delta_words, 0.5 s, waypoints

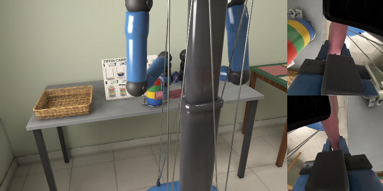R 230 573 1291, 0 100 0, -19 0 98, 28. L 104 573 1264, 0 100 0, 20 0 -98, 42. Base. Camera 715, -2 42 91, 100 4 0

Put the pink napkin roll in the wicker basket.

R right 0 close 2 L right 0 close 2 B500524500
